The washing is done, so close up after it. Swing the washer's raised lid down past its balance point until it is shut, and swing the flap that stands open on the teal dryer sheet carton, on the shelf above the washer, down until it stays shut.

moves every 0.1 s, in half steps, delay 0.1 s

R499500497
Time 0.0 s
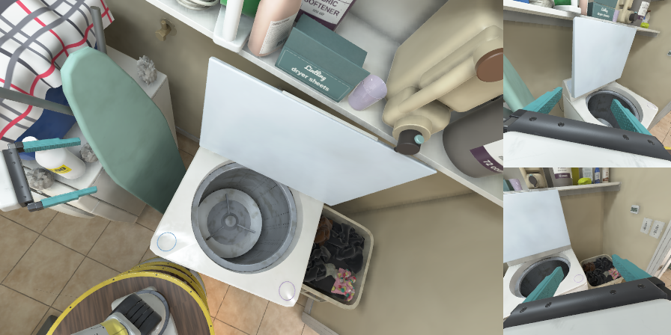C568 R566650133563539567576487437110e436625095 L437650290583537541540510409110e436613196

L512494503501500498500
L528484510500500496500
L548474520500500494500
R500500500 L565468531501500492500
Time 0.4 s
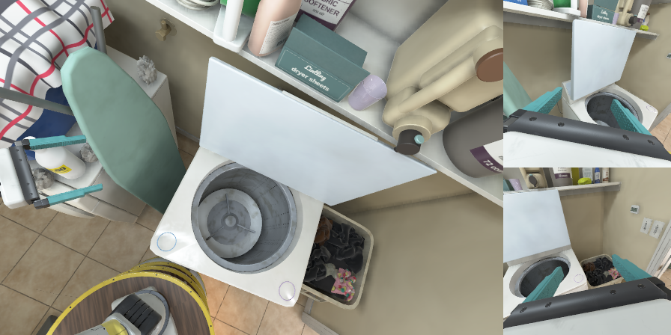C568 R566650132563539567576487437110e436625095 L441648292584535541541509409110e437613196

L575464538499500491500
L580462542500500489500
L581462545501500487500
L579464548501500487500
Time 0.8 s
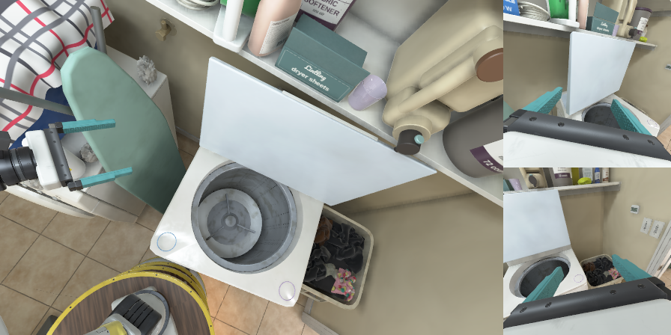C568 R566650133563539567576487437110e436625095 L458640301587529541541506409110e438612195

L576466551501498487500
L575468555502498486497
L574470557501500483500
L570472560501500483496
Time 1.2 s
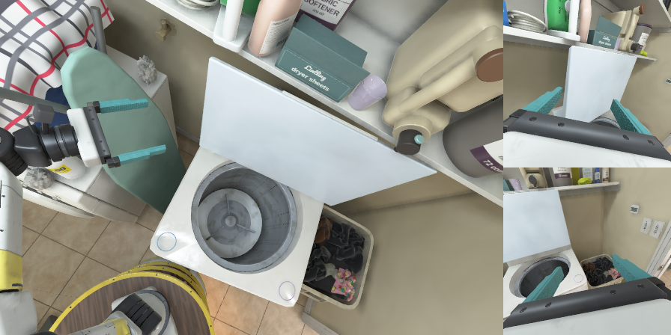C568 R566650133563539567576487437110e436625095 L476632314589520541541502409110e442612201

L569474563501500483500
L568474565501500483500
L567478567501502483500
L565482568501502481500
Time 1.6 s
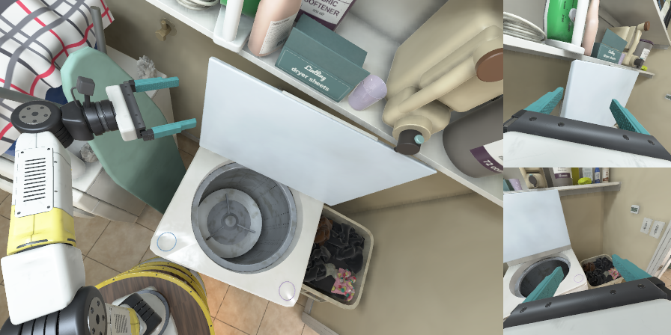C568 R566650133563539567576487437110e436625095 L492627329591509540540497409106e453613215

L563488567502500486500
L561490562502500490500
L552492548
L540496530
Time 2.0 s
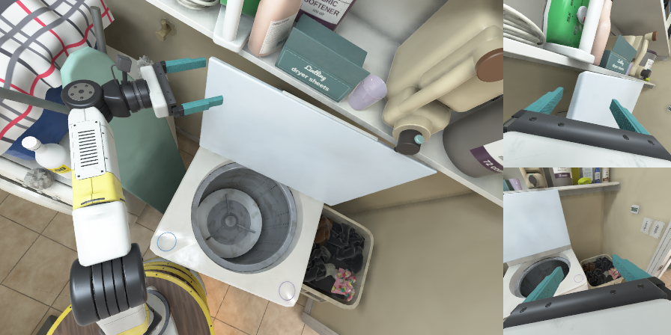C568 R566650133562539567576487437110e436625095 L507625344592501539539494408106e466619231

L523496512501498498500
L510498502
hold
L497498497
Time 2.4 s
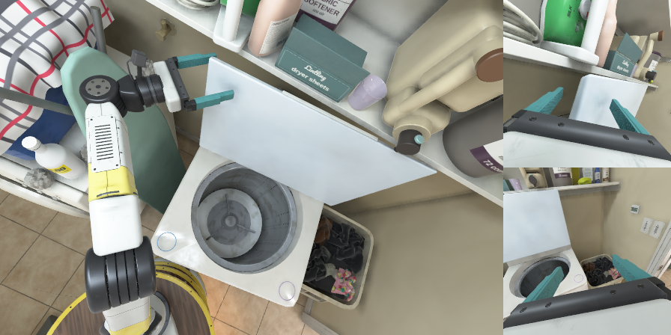C568 R566650133562539567576487437110e436626095 L511625347592500539539494408106e470621235

hold
hold
hold
L496496494
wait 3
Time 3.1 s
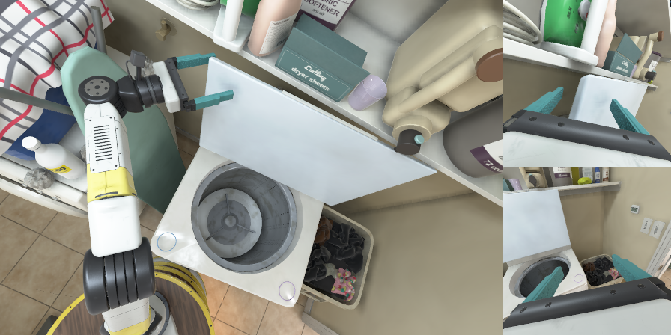C568 R566650133562540567576487437110e436626095 L511624346592500539539494408106e469620234

L498500495500500500473
L499502493502500501467
hold
hold
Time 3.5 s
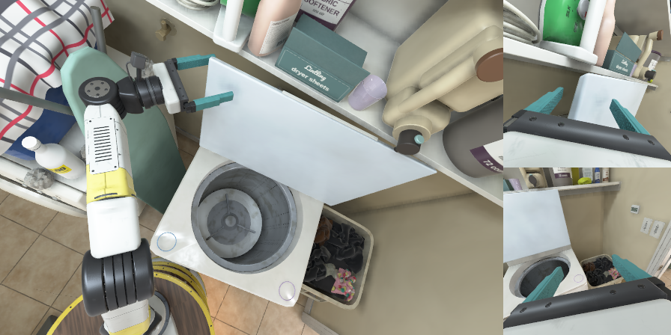C568 R566650133562540567576487437110e436626095 L511625346592500539539494408106e469620234

hold
hold
hold
hold
L495500491504500502500
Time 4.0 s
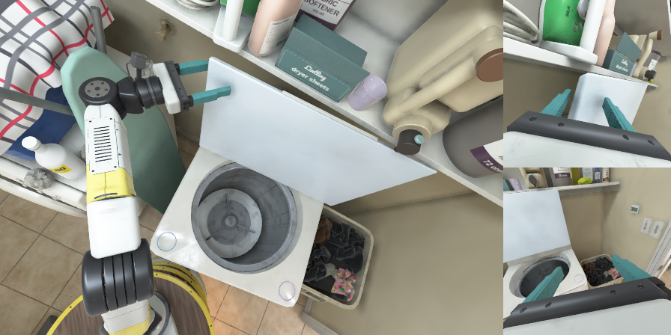C568 R566650133562540567576487437110e436626095 L511625346592500539539494408073e469620234

L493502486505502504500
L491502481507502505500
L487502475510502506500
L480506466517504511500
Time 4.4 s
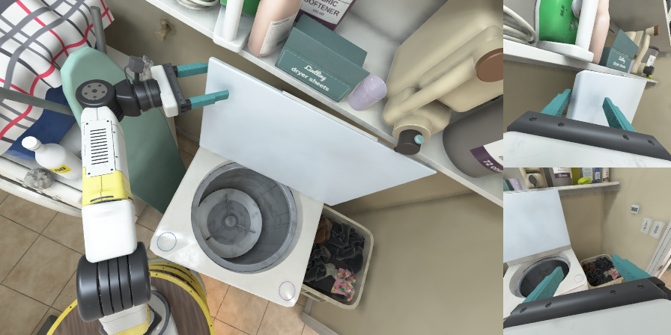C568 R566650133562540567576487437110e436626095 L510626343592501539539500408073e468619232

L475510457522506516500
L468512448525506519500
L464514441526508520500
L463518437528510520500
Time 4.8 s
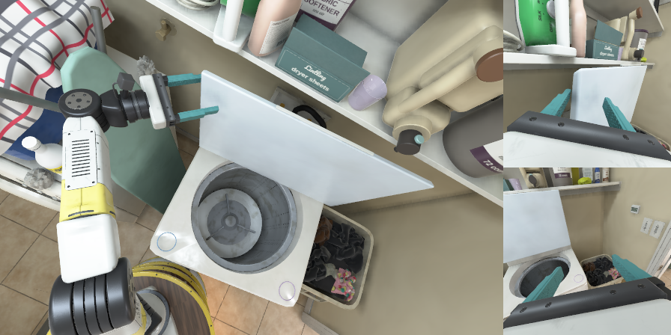C568 R566650133562540567576487437110e436626095 L504629334593506536534520408073e463616226

L464522435528510522500
L464526431526512522500
L462530425526512522500
L461534421526514522500
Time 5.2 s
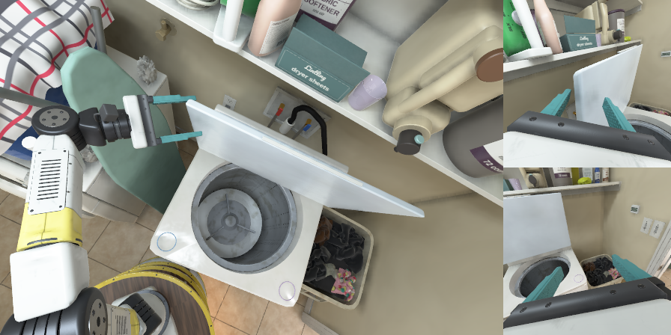C568 R566650133562540567576487437110e436625095 L496634319594515530521544413073e454613215

L463540417526516522500
L464548420526516522500
L462554419526516522503
L462560419524516521500
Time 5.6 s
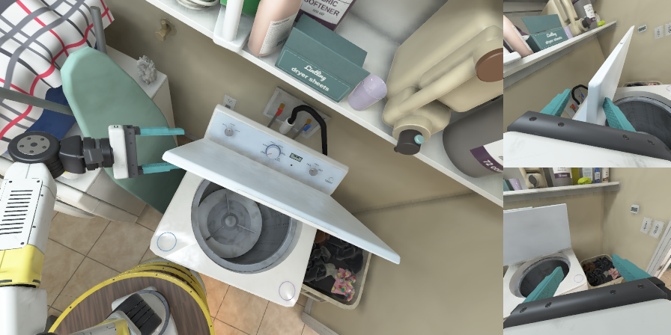C568 R566650133562540567576487437110e436625095 L489645301594525523502563422074e441612202

L463564422522516520506
L468570426522518520500
L471574429520518519500
L474578433518518518503
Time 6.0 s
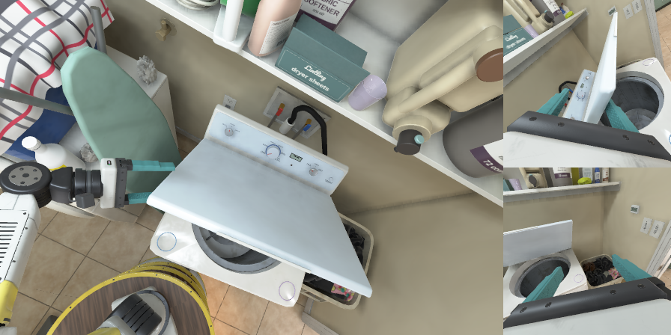C568 R566650133562539567576487437110e436625095 L482660283592536515482574435081e432614190

L476582438518518518506
L476586442519518517500
L479588446519518517500
L481590451519518517500e482508490
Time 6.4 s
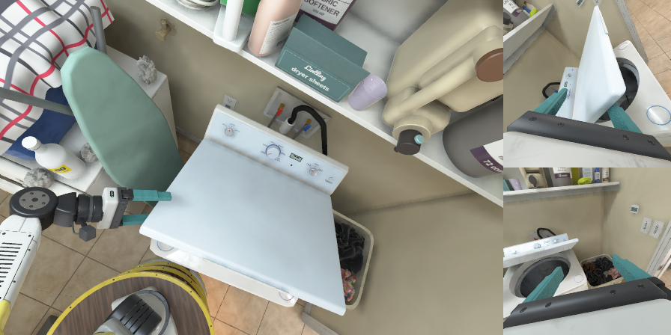C568 R566650133562539567576487437110e436625095 L478680269588546509464579451088e428615183

L484594454517520516500
L487596460517522516500
L487596464519522517500
L491592470520522515500
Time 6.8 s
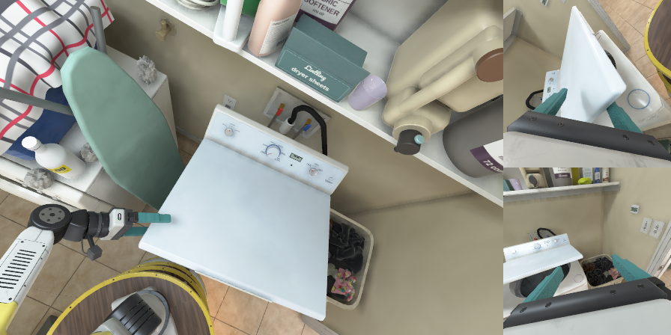C568 R566650133562539567576487437110e436625095 L475702259584554503449581471088e424617183

L494588474520522515500
L496580479520522515500
L496572483519522512500
L498564490514516508500
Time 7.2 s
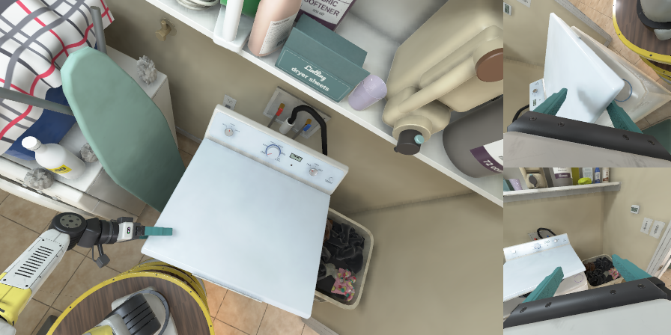C568 R566650133562539567576487437110e436625095 L474722253579561499439579494088e422617191

L497556497507510505500
L497546501
L498538506500500504500
L493530506
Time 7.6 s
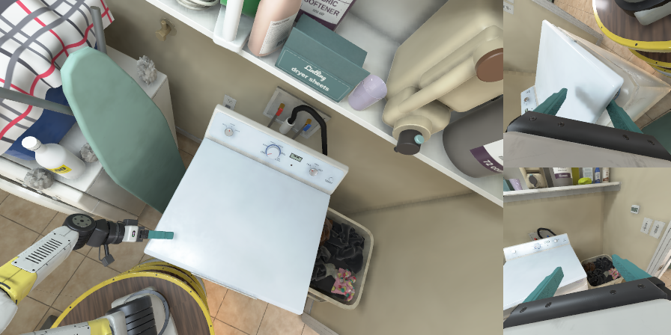C568 R566650133562539567576487437110e436625095 L474735252577563497437577502089e415621200

L489524506
L482516508
L475508509
L470508509
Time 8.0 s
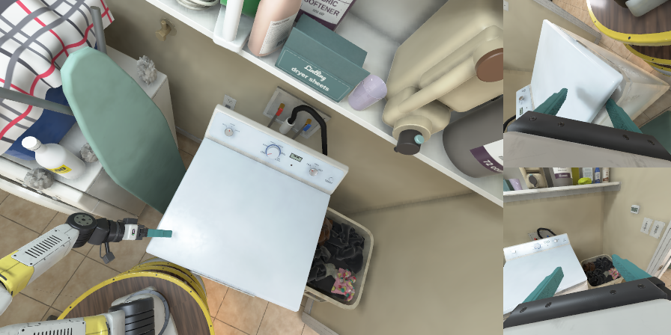C568 R566650133562539567576487437110e436625095 L471740254577564497436577502087e408626204

L472512510
L480518507
L488524504
L493528501
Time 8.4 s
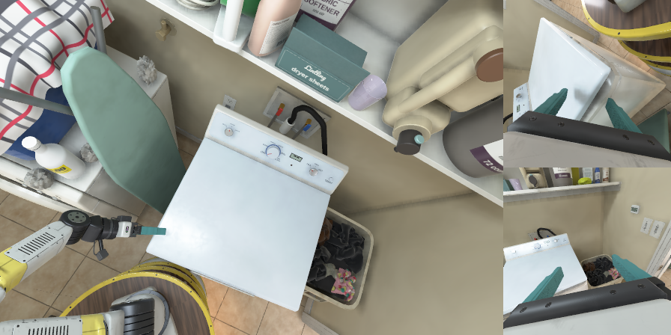C568 R566650133562539567576487437110e436625095 L466743256577564497436577502087e404629206

L497530501500500500500
L498530499
L498526499
L499514497
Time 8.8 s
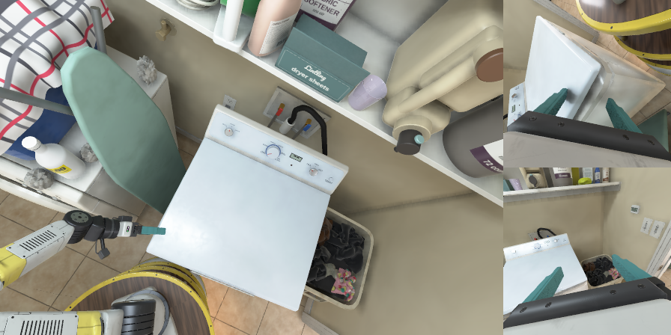C568 R566650133562539567576487437110e436625095 L465750256577564497436577502088e397635209

L501504498
hold
hold
hold
hold
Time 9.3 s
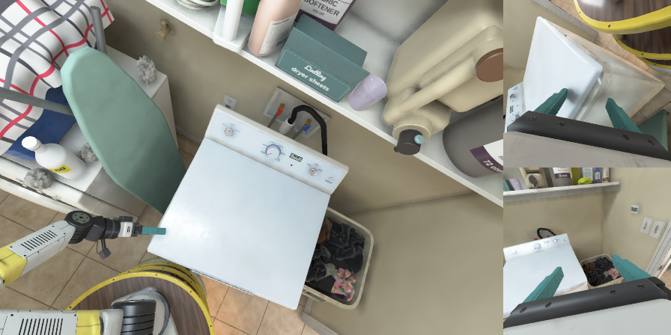C568 R566650133563539567576487437110e436625095 L465751256577564497436577502087e396636210

L500500500
L502500501
hold
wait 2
L502482510
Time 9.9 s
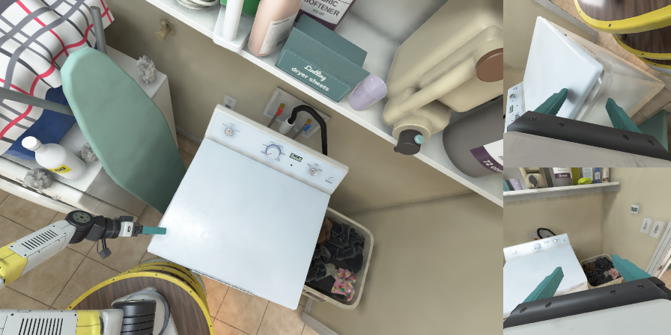C568 R566650133563539567576487437110e436625095 L465751256577564497436577502087e396636210

L507460520
L513440531e552458496
L521422539
L527412544497496497500
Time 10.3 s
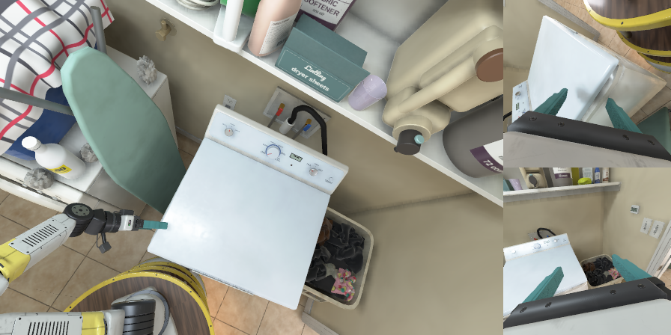C568 R566650133563539567576487437110e436625095 L468741262576565497435576502087e403630210

L532408544493490491500
L536406543490484487500
L539404542486482486500e552472489
L540402539487482484500e552474489
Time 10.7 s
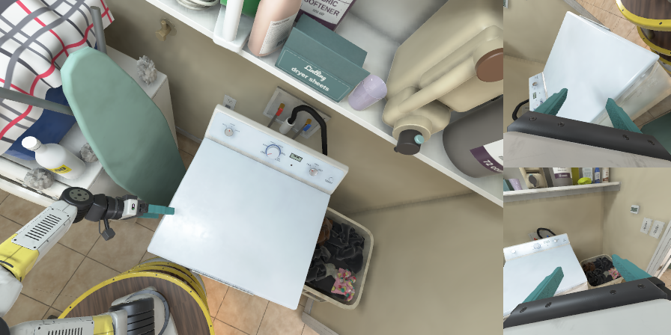C568 R566650133563539567576487437110e436625095 L475721272580560500440580492087e416622207

L540402539487482484491
L543404537487482484500
L544404536487482484482
L543402531487482484500
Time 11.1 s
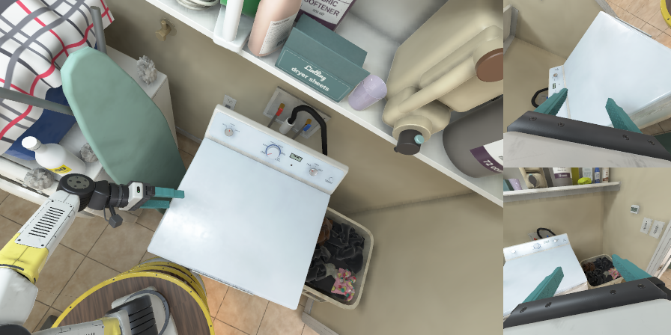C568 R566650133563539567576487437110e436625095 L485700281585552506451584476087e428616204

L543400531487482484474
L545400532489482485500
L546402530488482486492
L545402527486482486500
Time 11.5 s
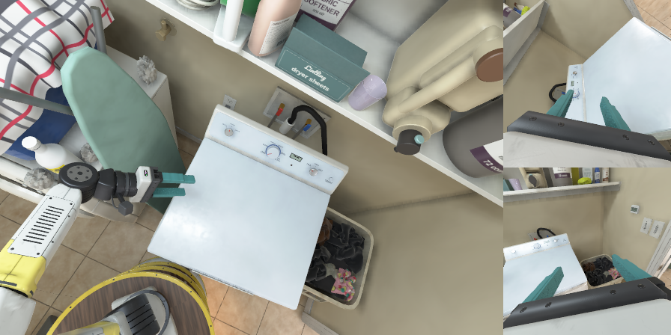C568 R566650133563539567576487437110e436625095 L495678288589544513463585462053e429615199

L546402526487482484491
L546402526489482485500
L544404525488482486492
L545404523488482486500
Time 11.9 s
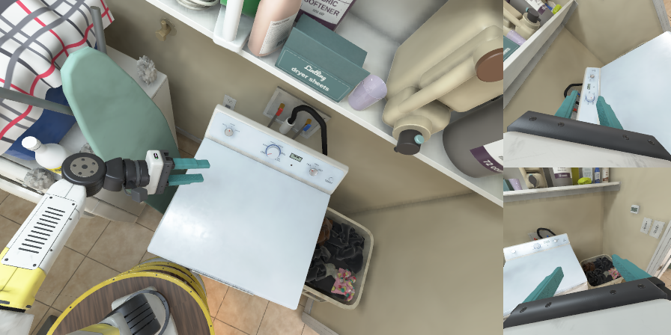C568 R566650133563539567576487437110e436625095 L505657294591537521478583449036e429615195

L544402520487482484491
L544402519487482484500
L544404520486480486491
L544404520486480486500
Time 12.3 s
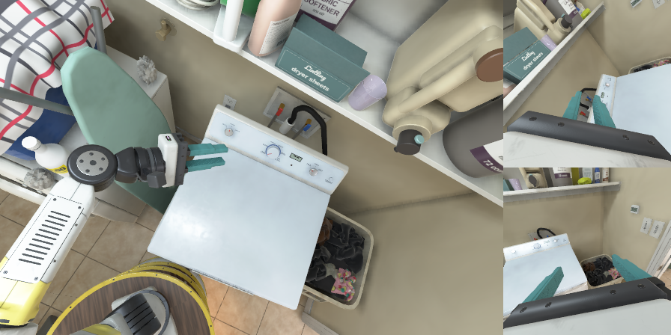C568 R566650133563539567576487437110e436625095 L516635299591530530495579439019e431614194

L544402519487480484491
L545402517485480483500
L545402517485478483492
L543402516485476483500
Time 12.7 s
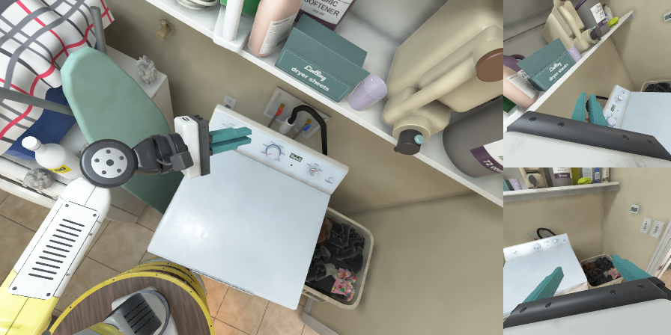C568 R566650133563539567576487437110e436625095 L526613304588524541513571431000e436613194

L543406516484476482500
L542408518482476480500
L541412517482474480500
L539420516482474480500
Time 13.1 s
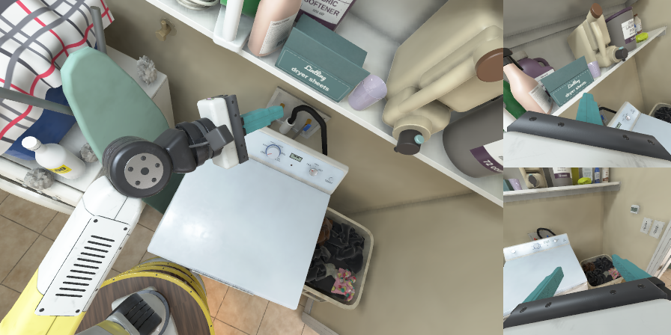C568 R566650133563539567576487437110e436625095 L537593308582519554535558427000e444611197

L536430517482474480500
L533444520482474480500
L531456519482478482500
L531470524490486487500
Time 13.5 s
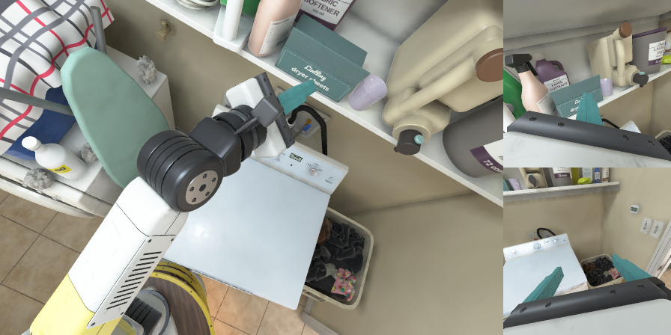C568 R566650133563539567576487437110e436625095 L545579313573516567556541429000e454610201

L529482525498494495500
L517492516499498497500
hold
hold
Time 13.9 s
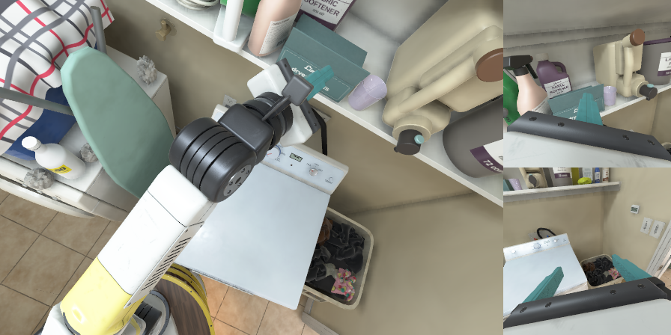C568 R566650133562539567576487437110e436626095 L551576317570516570561536430000e459611209

L497498497
L499500502
L510500517
L519500536
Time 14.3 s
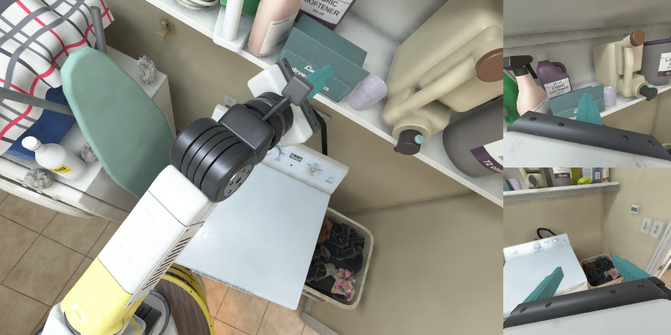C568 R566650133562539567576487437110e436626095 L551575318570516570561536430000e460611209

L525502549
L525500554502502501500
L522498546
L518496536
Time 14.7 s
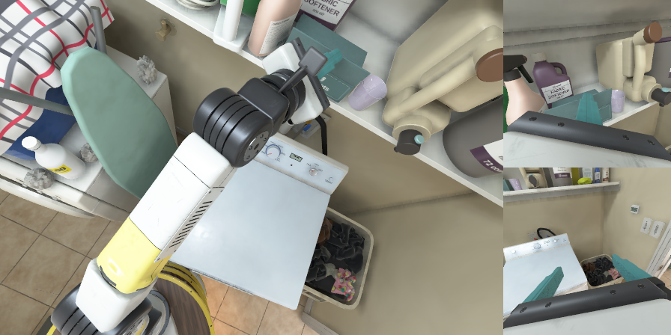C568 R566650133562539567576487437110e436626095 L557576329571516569560537429000e467615221

L514498530
L512504529
L512514529
L511522526
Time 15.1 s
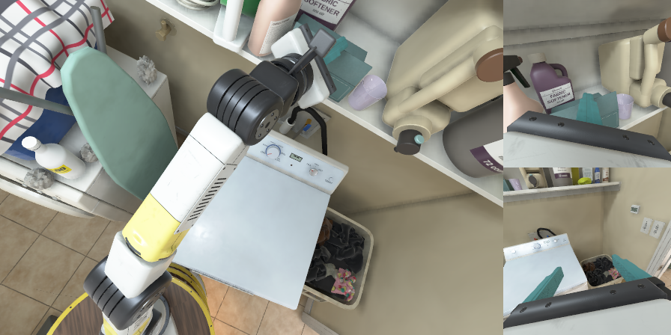C568 R566650133562539567576487437110e436626095 L561576336571515569561537430000e474619230

L509524521
L505522515
L504522510
L501522507
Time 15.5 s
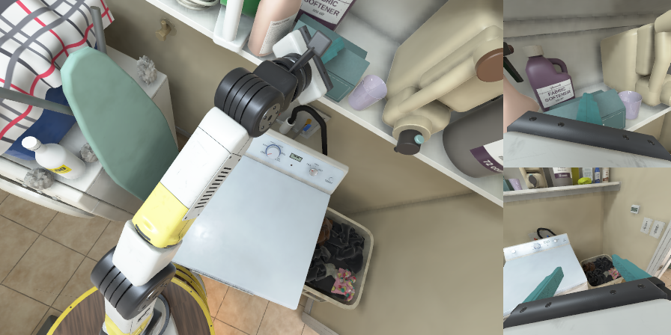C568 R566650133562539567576487437110e436626095 L563582341571516569561537430000e475621233

L499516502
L498508499
L497504497
L497506497
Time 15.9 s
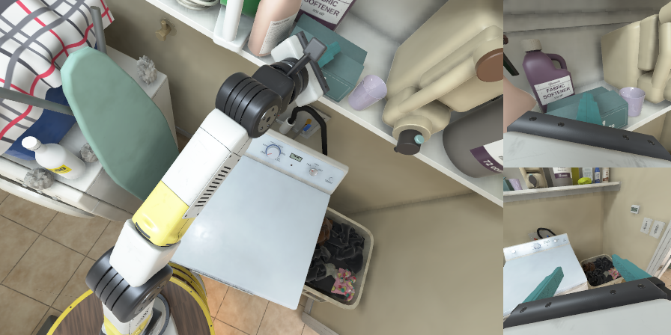C568 R566650133562539567576487437110e436626095 L564585342571516569561537430000e474620233

L497506497
L499504497
hold
hold
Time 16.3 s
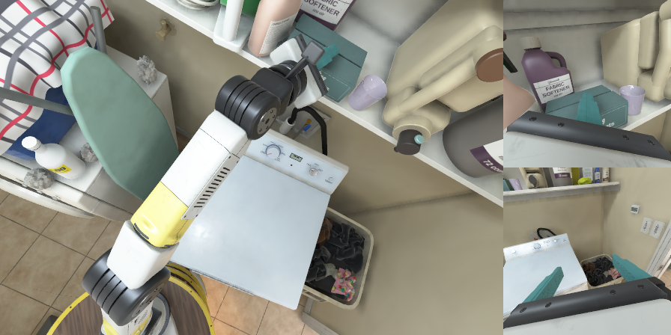C568 R566650133562539567576487437110e436626095 L564587342571516569561537430000e473620232

hold
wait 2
L495498496
hold
hold
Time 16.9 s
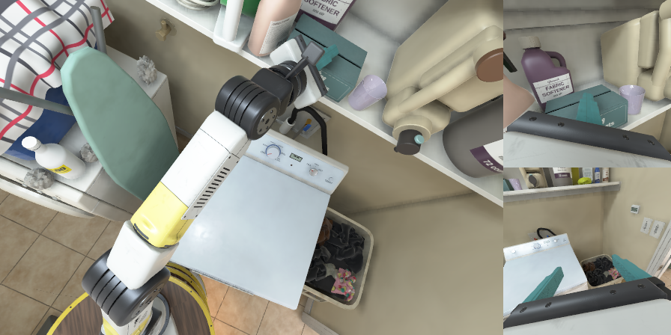C568 R566650133562540567576487437110e436626095 L564587342571516569561537430000e473619232

hold
L496486498
L493476495
L481474479
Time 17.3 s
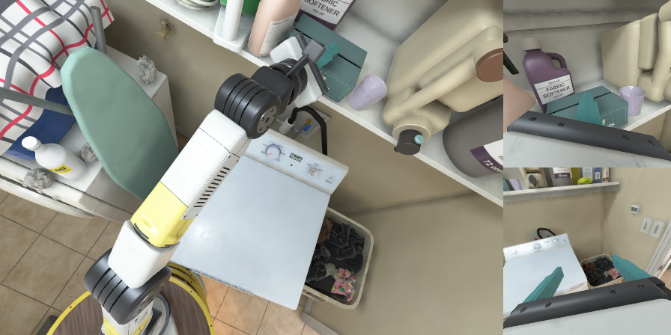C568 R566650133562539567576487437110e436626095 L563585342571516569560537430000e473620232

L462474460500500500536
L446478447
L440486442500500500540
L437492439500500500540
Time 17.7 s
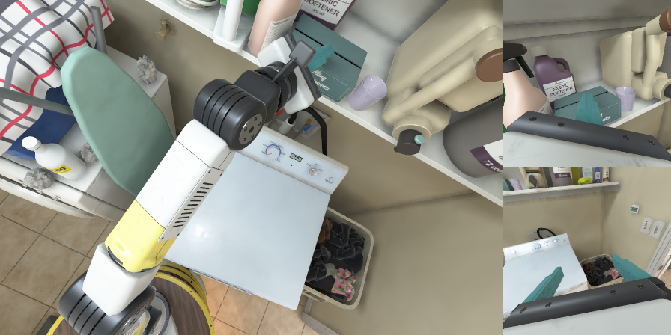C568 R566650133562540567576487437110e436626095 L555581333571516569561537430010e468616225

L437496437500500500540
L439496438500500500540
L441498443498500499540
L452500454497500501530
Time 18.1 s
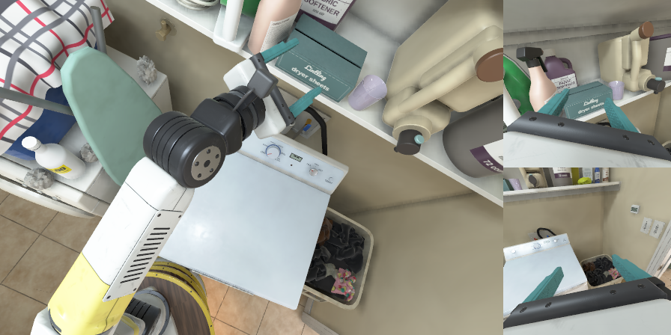C568 R566650133562540567576487437110e436626095 L541580320571515569561537430089e457611206

L466500466499500502500
L482500482
L492498494
hold
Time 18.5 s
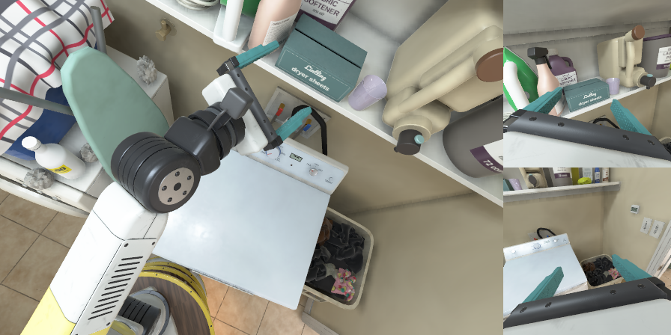C568 R566650133562540567576487437110e436625095 L535580314570515569561537430109e453610197

hold
hold
hold
hold
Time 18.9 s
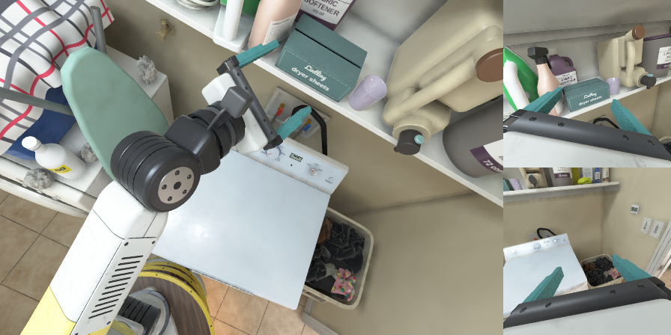C568 R566650133562539567576487437110e436625095 L535580314570516569561537430109e453610197

hold
hold
hold
hold
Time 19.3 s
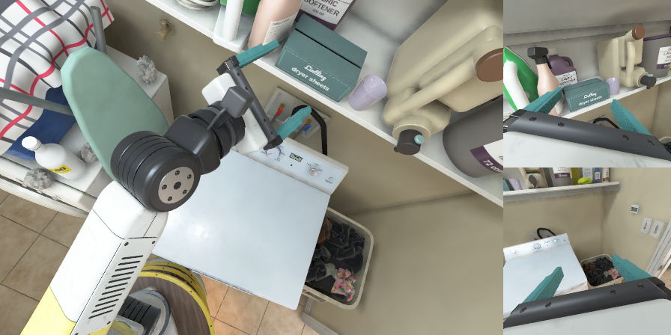C568 R566650133562539567576487437110e436625095 L535580314570516569561537430109e453610197

done
